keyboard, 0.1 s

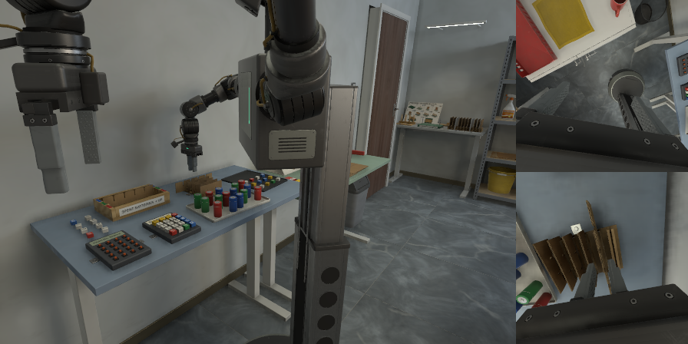R -318 438 1467, 0 100 0, -76 0 66, 22. L -226 110 375, 0 100 0, -18 0 98, 110. Base. Camera 545, 0 30 96, 100 -1 0

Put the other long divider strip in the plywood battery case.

R> d1 f3 w1
